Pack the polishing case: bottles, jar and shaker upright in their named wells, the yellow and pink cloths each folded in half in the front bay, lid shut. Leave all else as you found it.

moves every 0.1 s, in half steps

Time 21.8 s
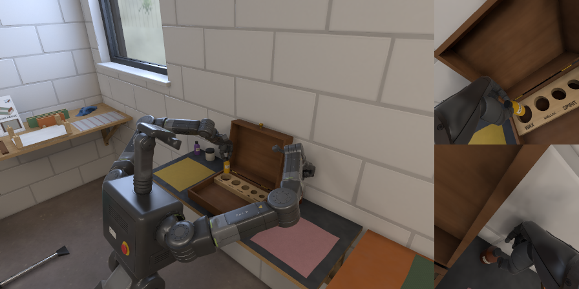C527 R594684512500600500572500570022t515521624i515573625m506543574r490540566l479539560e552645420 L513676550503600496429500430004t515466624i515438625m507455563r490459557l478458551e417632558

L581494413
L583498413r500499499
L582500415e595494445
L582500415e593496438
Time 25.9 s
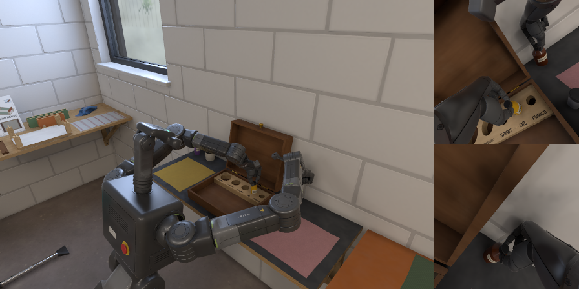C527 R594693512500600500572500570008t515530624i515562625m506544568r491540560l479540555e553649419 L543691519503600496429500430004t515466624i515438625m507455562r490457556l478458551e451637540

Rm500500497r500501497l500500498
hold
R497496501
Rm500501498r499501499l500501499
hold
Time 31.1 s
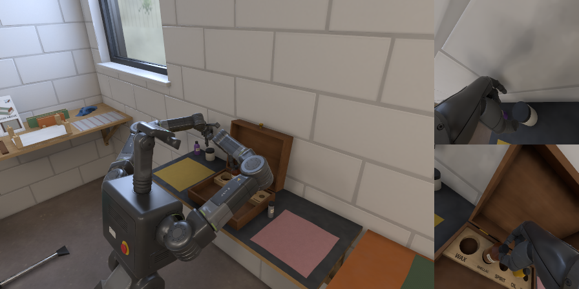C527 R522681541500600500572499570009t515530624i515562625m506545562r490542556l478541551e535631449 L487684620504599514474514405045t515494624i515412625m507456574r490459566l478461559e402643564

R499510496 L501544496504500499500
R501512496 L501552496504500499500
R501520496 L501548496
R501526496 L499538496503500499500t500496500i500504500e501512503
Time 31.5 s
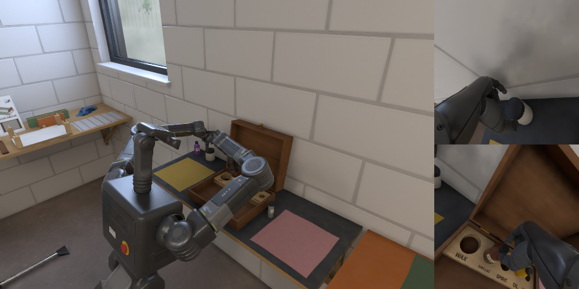C527 R522684541500600500572499570009t515530624i515562625m506545562r490542556l478541551e535633449 L487694620504599516473516405045t515494624i515412625m507456574r490459566l478461559e402647565

R499526496 L499526496t500494500i500506500
R499522496 L499522496
R499512497 Lt500495500i500505500
L499504497i500501500
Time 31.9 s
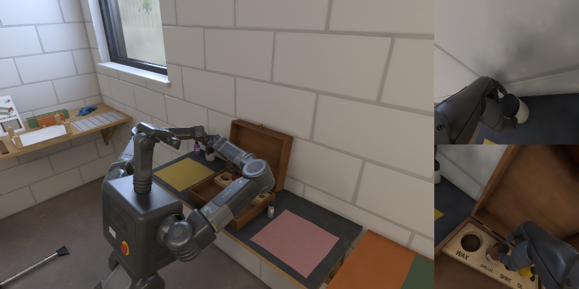C527 R522689540500600500572499570009t515530624i515562625m506545562r490542556l478541551e536635449 L487699620504598517474517405037t515489624i515417625m507456574r490459566l478461559e402648565

Lt500496500
Lt501499500i500503500
Lt501493500i501510500m500500499r500500498l501500499
Lt501487499i501517499m500500497r500500497l501500497
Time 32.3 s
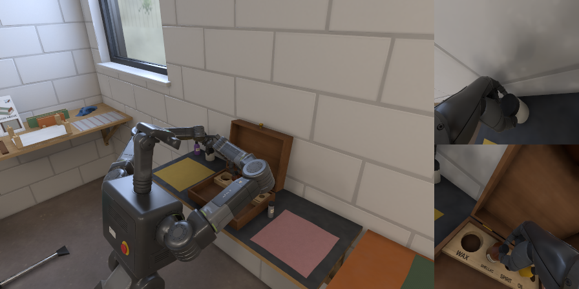C527 R522690541500600500572499570009t515530624i515562625m506545562r490542556l478541551e536635449 L487699620504598517474517405034t515486624i515419625m507456574r490459566l479461559e402648565

Lt501484498i502518498
Lt501482497i502519497m500500497r500500497l501500497
Lm500500497r500500497
Lm500500497l500500498
Lm500500497r499500497l500500498
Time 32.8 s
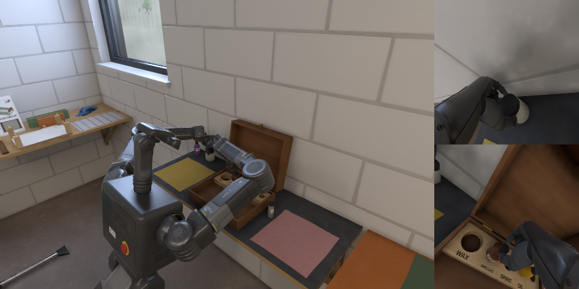C527 R522690541500600500572499570009t515530624i515562625m506545562r490542556l478541551e536635449 L487699620504599517474517405032t515485624i516420626m507456568r491460561l479461555e402648565

Rt500509498i501492498
Rt500501500i500499500 Lm500500497r500499497l500499498
R499494497t500499500i500501500 L499488496
Rt500498500i500501500 L496472492m500500497r500499498l500499498
R499494496t500498500i500501500 L496450475
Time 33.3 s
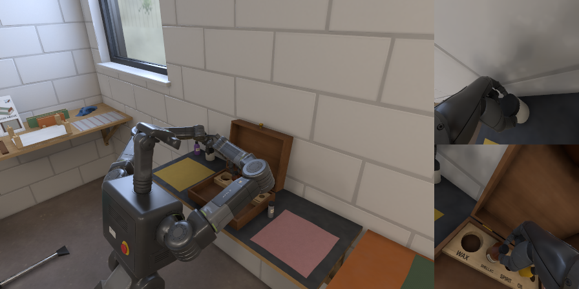C527 R522689541500600500572500570011t515529624i515564626m506545562r490542556l478541551e536635449 L487698619504599516474517405032t515485624i516421626m507456565r490459558l479460552e401648565

R499494496t500498500i500502500 L498434446
R499486496t500492500i500508500m500499504r500500503l500500502 L503434416i501518497m500499499r500499499l500499499
R501474496i500508500m500500505r500499503l500499503 L509450395e496466492
R509460486m500500506r500498507l501498506 L512468385e505472493
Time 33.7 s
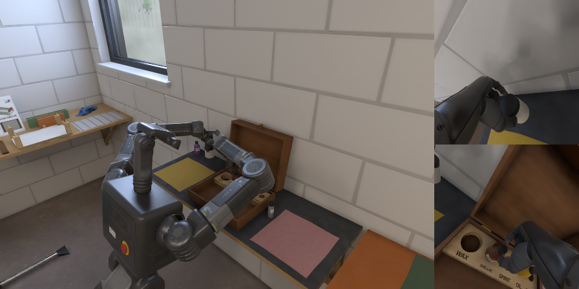C527 R522688540500600500572499570019t515523624i515570626m506545565r490542558l478541552e536634449 L487687608505598517474518405032t515486624i516421626m507455563r490458556l478459551e399642564

R524450464m500500506r500499505e503488491 L514474381e514472492
R540458438m500499505r500500504l500500503e528480440 L515476382e524478492
R554476417m500500502r500500502l500500502e541486417 L522476382e534474489
R562492408m500500502r500500502l500500502e545496406 L528480389499506502500e538476488
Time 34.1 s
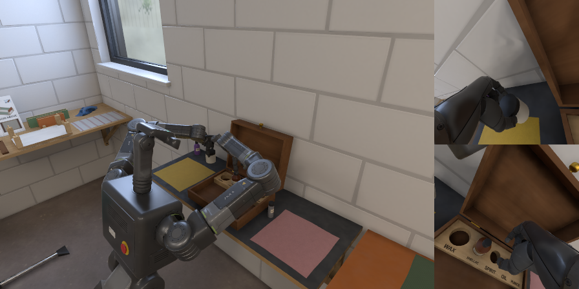C527 R528680533501600500572499570024t515520624i515574626m506544572r490541564l478540557e541630438 L489682585505598517474518405033t515486624i515421626m507455563r490458556l478458551e402637562

R562498406r500500502e541508404 L534484406500516500500e535482492
R562498408e535512404 L536490424498528499500e525490494
R561498409m500499501e531516405 L540494438498536499500
R561496409e526520399 L544494444500540500500
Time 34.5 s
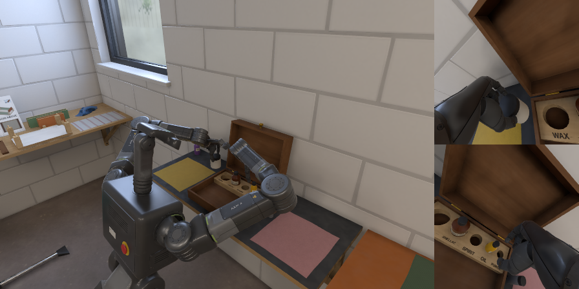C527 R542679512500600501572499570024t515520624i515574626m506544573r490540566l478540559e549632418 L497680566507598516459518411033t515486624i515421626m507455563r490458556l478458551e407634560

R560498405e517518400 L548496445500542500500
R560498407m500500501 L547498447500540500500
R558498411 L546502451500540500500
R548502428 L535512462500532500500
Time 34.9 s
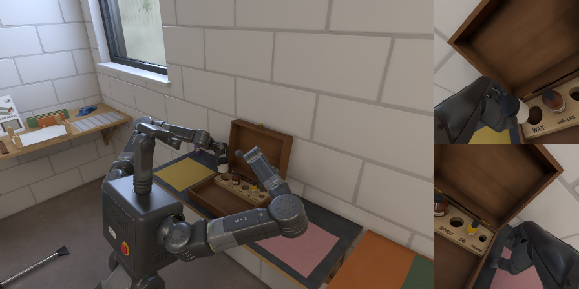C527 R554679494500600501571499570024t515520624i515574626m506543574r490540566l478540559e551637398 L507680556511598514435517426033t515486624i515421626m507455563r490458556l478458551e411635560

R530512453 L521530478
R511518481 L505536491
R502518494 L498528499
R498510499 L497512501
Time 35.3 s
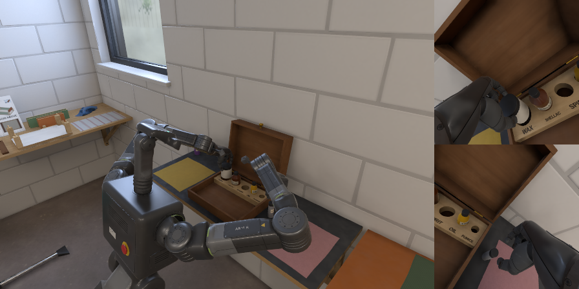C527 R558682487500600501571499570024t515520624i515574626m506543574r490540566l478540559e552640391 L510686553512599513430517431033t515486624i515421626m507455563r490458556l478458551e414638561

hold
hold
hold
hold
R497498501
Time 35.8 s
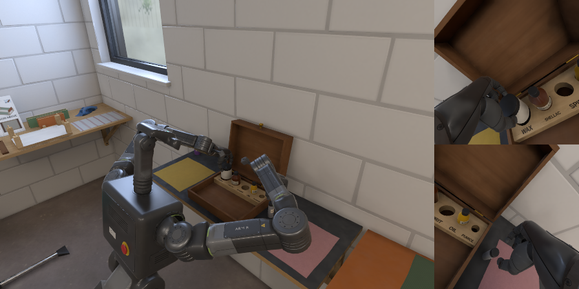C527 R558683487500600500572499570024t515520624i515574626m506543574r490540566l478540559e552641391 L510687553512598513430517431033t515486624i515421626m507455563r490458556l478458551e414639561

R495498502 L495498502
hold
hold
hold
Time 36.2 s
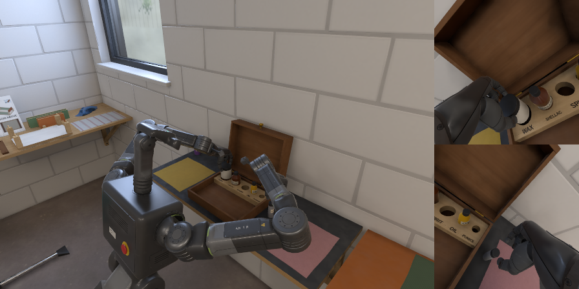C527 R558683488500600500572499570024t515520624i515574626m506543574r490540566l478540559e552640391 L510687553512598513430517431033t515486624i515421626m507455563r490458556l478458551e413639561

hold
R498508499 L497500497
R498520499 L497504497e497500501
R496534499 L497508497
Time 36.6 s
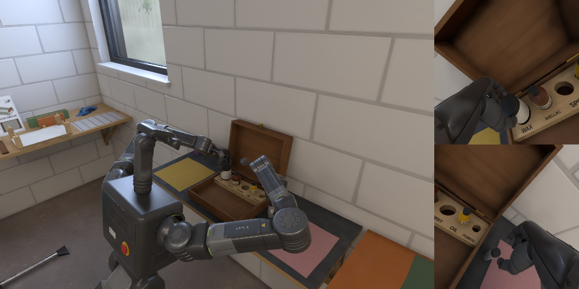C527 R558686488500600500572500570024t515520624i515574626m506543574r490540566l478540559e552641392 L510688553512598513430517431033t515486624i515421626m507455563r490458556l478458551e413639561

R496538501 L498512499
R496538501 L498522499
R498528499t500503500i500496500e501506503 L497528501
R498522499t500505500i500494500 L498528499
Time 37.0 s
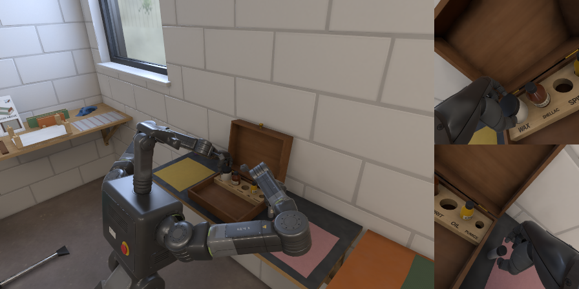C527 R558692488500600500571500570024t515520624i515574626m506543574r490540566l478540559e553644392 L510692553512598513430517431033t515486624i515421626m507455563r490458556l478458551e414641562

R498516499t500505500i500494500 L498522499
R498512499t500504500i500493500
Rt500504500i500493500 L498502499
Rt500504500i500493500
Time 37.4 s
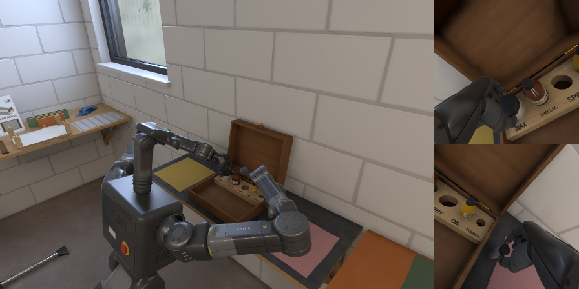C527 R558696488500600500572500570014t515525624i515566626m506543574r490540566l478540559e553645392 L510696553512598513430517431033t515486624i515421626m507455563r490458556l478458551e414643562

Rt500505500
Rt500506499i501493498m500500499
Rt501512496i502487495m500500497r500500497l501500498
Rt502517495i503482493
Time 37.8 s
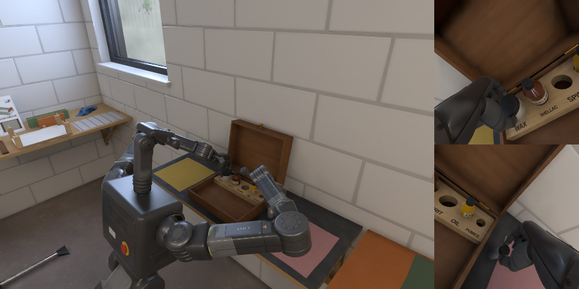C527 R558696488500600500572500570011t515527625i515562626m507544573r490540565l479540559e553645392 L510696553512598513430517431033t515485624i515421626m507455563r490458556l478458551e414643562

Rt502518495m500500497r500500497l501500497
Rt502519495i503483494m500500497r500500497
Rm500500497l500500498
Rm500500497r500500497l500500498
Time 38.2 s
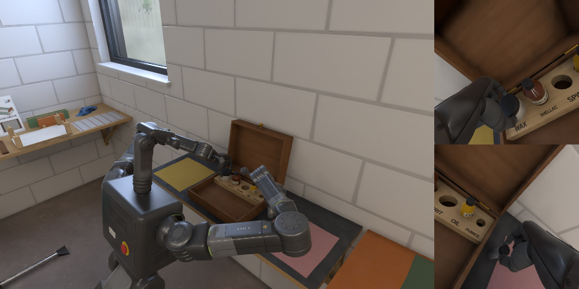C527 R558696488500600500572500570010t515527624i516561625m507544569r490540561l479540555e553645392 L510696553512599513430517431033t515485624i515421626m507455563r490458556l478458551e414643562

R496488499 Lt500491499i500509499
R496472499m500500497r500501497l500501498 Lt501500500i500501500
R497442501 L498496499t500501500i500499500
R497412508m500500497r500501498l500501498 Lt500502500i500499500
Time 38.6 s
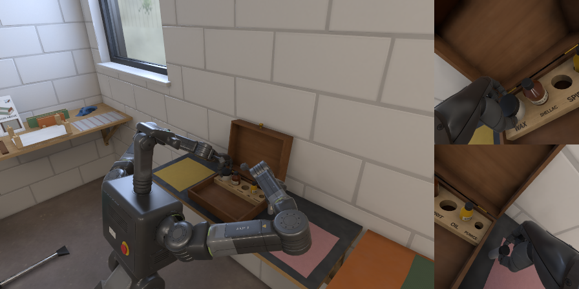C527 R558688488500600501572499570011t515527624i516561625m507544566r490541558l479541553e553643392 L510695553512599513430517431035t515487624i515419626m507455563r490458556l478458551e414643562

R488408532e492456533 L498494499t500502500i500499500
R478432566m500501498r499501498l500501498e493456572 Lt500503500i500498500
R469466595e491462599 L497486501t500508500i500492500m500501504r500500503l500501503
R468490610 L497474501t500507500i500493500m500501506r500501504e497484497
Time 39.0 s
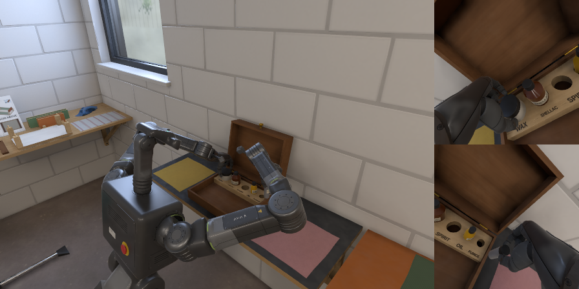C527 R554677502500600500571500570011t515527624i516561625m507545564r490542556l478542551e551635404 L510694553512598513430517431043t515493624i515413626m507456565r490458558l478459552e414642562

R474510588 L497446503t500492500i500507500m500501511r500502509l501502508e491474495
R483528547 L493418506t500487500l501502507e484462490
R493534512 L481416529498500499500t500488500i500510500e467472497
R498530499 L465446562497502503500t500491500i500505500e447492506
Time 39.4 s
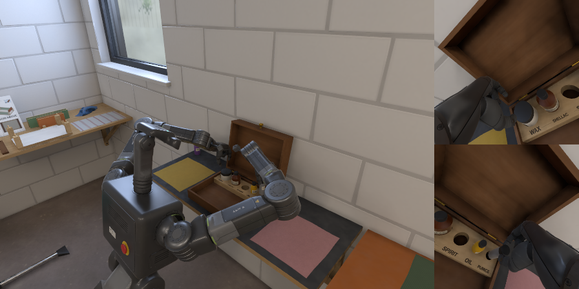C527 R551683511500600500572500570011t515527624i516561625m507545564r490542556l478542551e550634416 L508680557512599512430517431027t515482624i515423626m507456574r490460566l479461560e410636561

R498516499 L452480591496500505500t500499500i500506500e436514513
R497502501 L445492603496500505500t500498500i500506500e434520512
L443502603496500505500i500503500e437520509
L446496600497500503500t501492499i501508499m500500498r500500499l500500499
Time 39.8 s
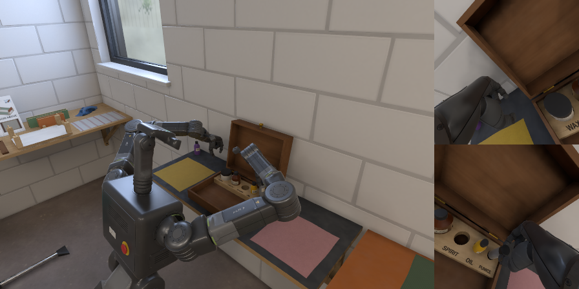C527 R551684512500600500572499570011t515527624i516561625m507545564r490542556l478542551e550636416 L497679577508599509429512431021t515479624i515428626m507456574r490460566l479461560e398639563

L446496600497500503500t500499500i500502500m499500500r499500500l500499500
L445498597496500505500t500500501i500499500r500500501l500499500
L446498600496500505500t500502500m500500501r500500501l500500501
L446498600497500503500
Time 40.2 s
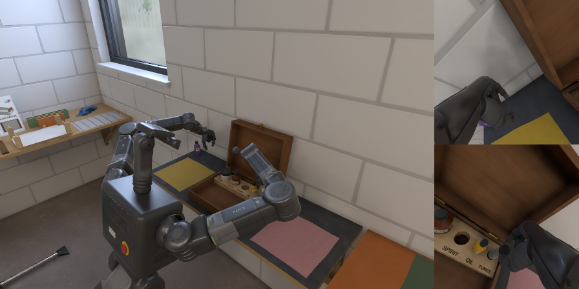C527 R551684512500600500572499570011t515527624i516561625m507545564r490542556l478542551e550635416 L486679598505600506429508430020t515477624i515429626m506456574r490460566l479461560e389643564

L447498598497500503500e486506503
L447496598497500503500
L447496598496500505500
L446496600496500505500
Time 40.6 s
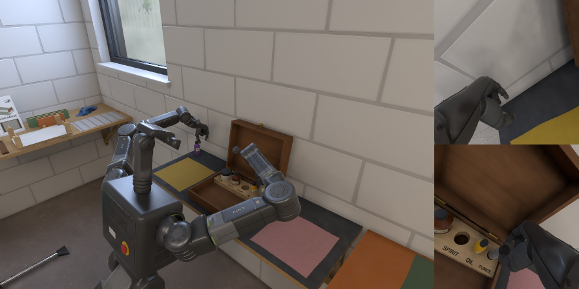C527 R551684512500600500572499570011t515527624i516561625m507545564r490542556l478542551e550635416 L476679618503600502429503430020t515477624i515429626m506456574r490460566l479461560e387645564

R501498498 L447498598
L450496597499500504500
L456502580499500504500
L471510551499500504500
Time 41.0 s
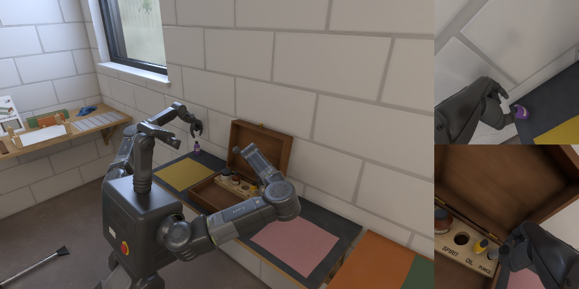C527 R551684512500600500572499570011t515527624i516561625m507545564r490542556l478542551e550635416 L466680636501600500428500430020t515477624i515429626m506456574r490460566l479461560e394647565

L485516524
L495514507
L498508499
L499502496
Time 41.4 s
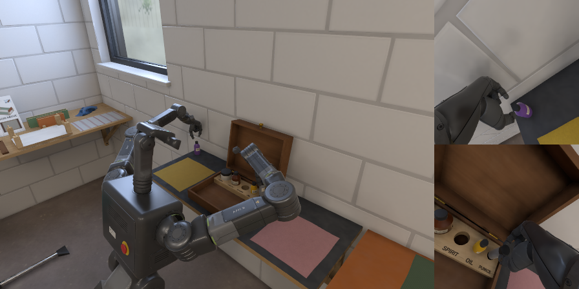C527 R551684512500600500572499570011t515527624i516561625m507545564r490542556l478542551e550635416 L465683638500600500428500430020t515477624i515429626m506456574r490460566l479461560e395649565

Rt503519494m500500499r500501500
hold
hold
hold
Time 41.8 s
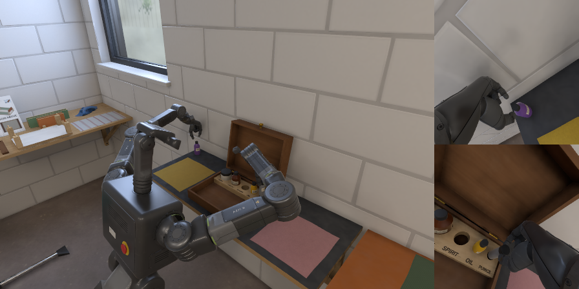C527 R551684512500600500572499570011t516528624i516561625m507545563r490543556l478542551e550635416 L465683638500600500428500430020t515477624i515429626m506456574r490460566l479461560e395649565

hold
R502498494 L501496496e503492497
L502496494
hold
hold
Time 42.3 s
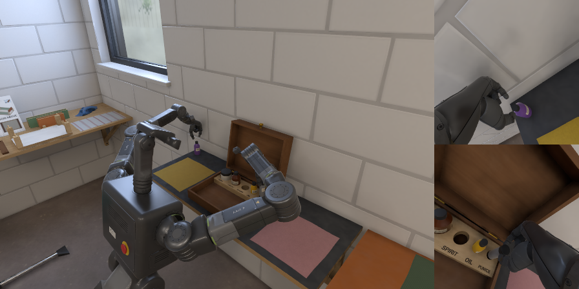C527 R551684511500600500572499570011t516528624i516561625m507545563r490543556l478542551e550636415 L466683638500600500428500430020t515477624i515429626m506456574r490460566l479461560e395648565

hold
R499502497 L499510497
R501506498 L499524496
R501510498 L499534496
